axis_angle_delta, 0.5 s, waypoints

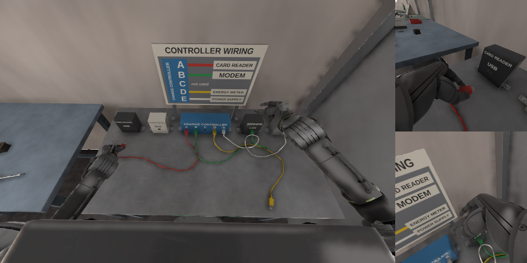R 520 -237 265, 59 61 -53, 72 -69 0, 18, tips 13 18 105, 12 61 105, 5 36 62, -9 34 55, -18 32 50. L 447 376 64, 63 -24 -74, -29 -96 7, 5, tips 13 -26 104, 13 -49 106, 5 -38 53, -9 -36 47, -18 -35 43. Base. Camera 124 1 664, 57 1 -82, 2 -100 0

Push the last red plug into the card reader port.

right position: 0.0 0.0 0.0; gripper: 1.8; thumb: 0.0 0.0 0.0; index: 0.0 0.0 0.0; middle: 0.0 0.0 0.0; ring: 0.0 0.0 0.0; little: 0.1 0.0 -0.1
left position: 6.4 1.3 -1.1; rotation: -0.01 0.00 1.00 23.8; gripper: 0.0; thumb: 0.3 -2.5 -1.0; index: 0.5 2.5 -1.2; middle: 0.0 0.1 0.1; ring: 0.0 0.1 0.0; little: 0.0 0.0 0.0
base: 0.0 0.0 0.0
